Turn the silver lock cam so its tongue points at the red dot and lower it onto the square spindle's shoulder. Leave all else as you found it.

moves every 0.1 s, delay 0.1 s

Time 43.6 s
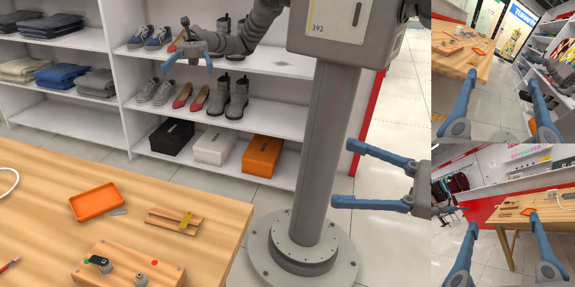C534 R478587480494507400400506507124e531606608 L559599374412507546542468585124e681585397

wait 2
R497501499500501501500
R494502498500502503500
R489503497501503506500
R484505496501504510500e495503495
R479506495501505513500e493504493
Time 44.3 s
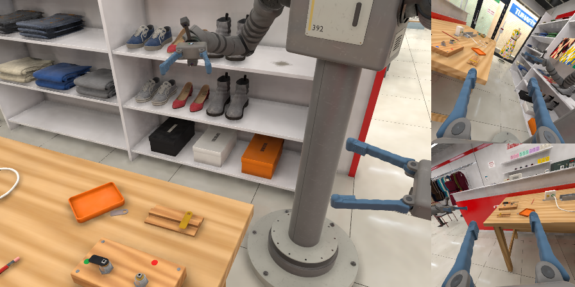C534 R476587480492507401400503508124e531607607 L559599374412507546542468585124e681585397

R474508493502506516500e492505491
R470509492503507519500e491507489
R465509490504509522500e489508486
R462510489504510526500e488509485
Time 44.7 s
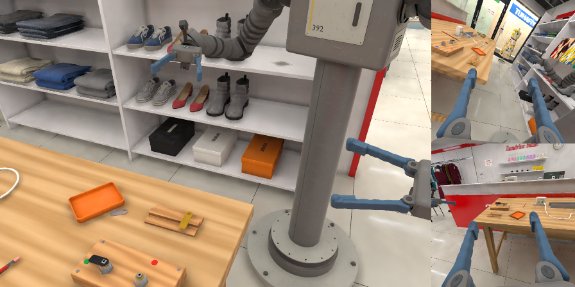C534 R468589477485507401402487514124e528609604 L559599374412507546542468585124e681585397

R458509488505511529500e487509483
R456509488507511532500e486510481
R454508487509512535500e484510478
R453506485510512538500e483510476
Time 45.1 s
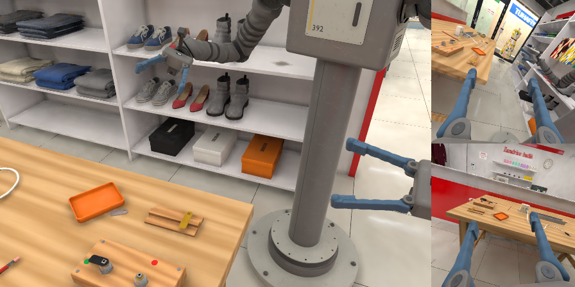C534 R455593474472505404413456523124e524611599 L559599374412507546542468585124e681585397

R453504483511513541500e482509474
R454501481513513544500e480509472
R456498479515513547500e480509470
R459494477517513551500e479508468
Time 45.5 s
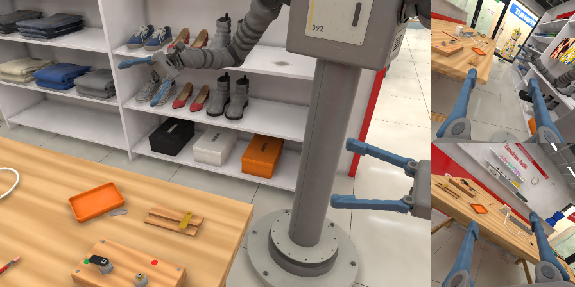C534 R440594468458500409445421526124e518614591 L559599374412507546542468585124e681585397

R463490474519513554500e478507466
R468486470520513556500e477506464
R474482466521513558500e477504462
R481478461522513560500
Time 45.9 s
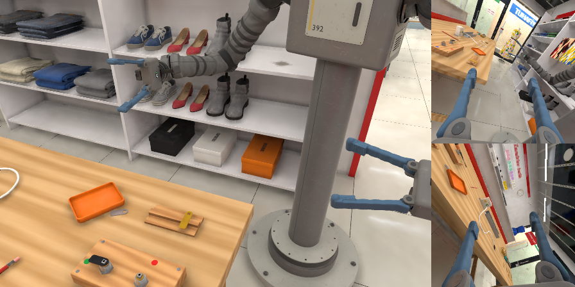C534 R427591460449489415502401511124e510616581 L559599374412507546542468585124e681585397

R491475457522512562500
R501473451522511564500
R511473446521510565500
R521474441520508566500
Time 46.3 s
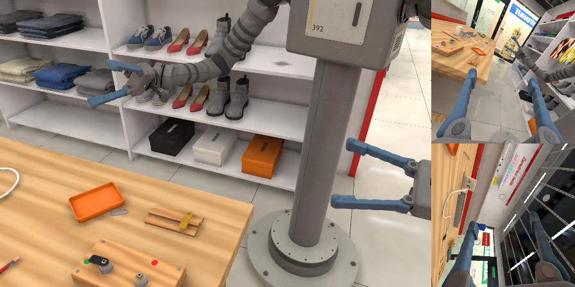C534 R423584446450473418565426485124e502616568 L559599374412507546542468585124e681585397

R532476437519507566500e479493455
R542479433518505567500e480491454
R552483430516504567500
R559488429515502568500
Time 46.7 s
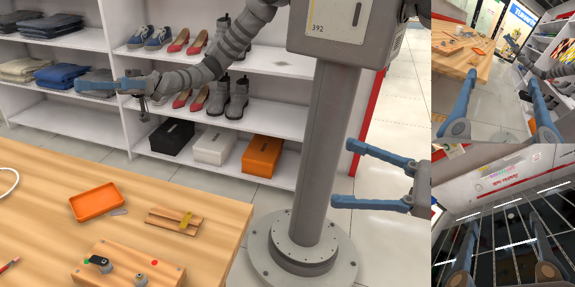C534 R431576427468460414594494468124e495614553 L559599374412507546542468585124e681585397

R565495430513500569500e481483454
R568502432512498570500e481480454
R570511435511496570500e482477454
R568519440511494569500e483474456
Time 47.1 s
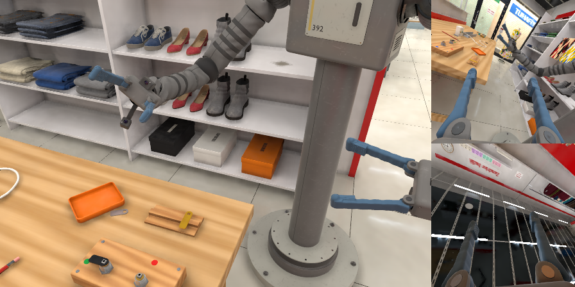C534 R451573404499460408569566470124e490610537 L559599374412507546542468585124e681585397

R564527446510492569500e484472457
R556535452509490568500e485470459
R548541459509488567500e486467460
R537545466509487566500e487466462
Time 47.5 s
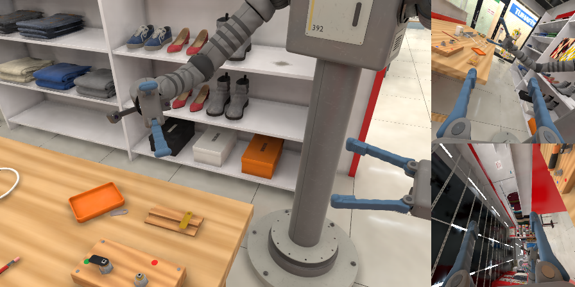C534 R473580385530481406503598481124e485602523 L559599374412507546542468585124e681585397

R526546472509486564500e488465464
R514547479510485562500e490464466
R502546485511484560500e491464468
R491542490511484557500e493464470
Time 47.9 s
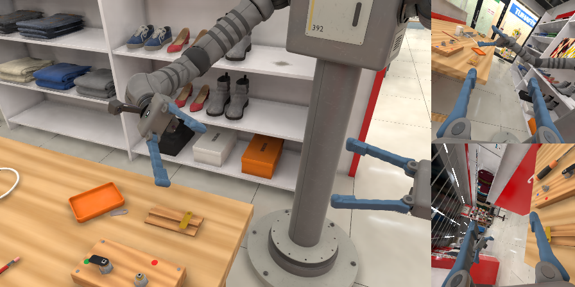C534 R483594375544517412439578485124e482591511 L559599374412507546542468585124e681585397

R480538495512485554500e494464472
R472532499513485550500e495465475
R466525503513486547500e497466477
R460518506514487544500e498467479
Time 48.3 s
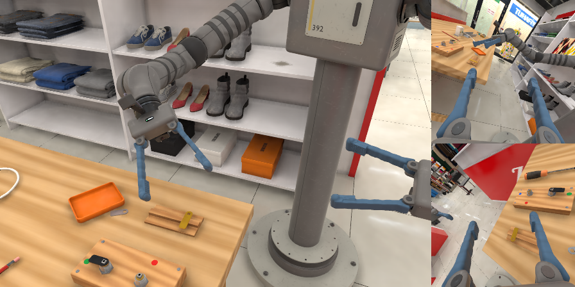C534 R479608372537553423408530477124e480580502 L559599374412507546542468585124e681585397

R458512508514488540500e499469481
R456506509514489537500e500471482
R456501510513490533500e500473485
R457497511513492530500e501475487
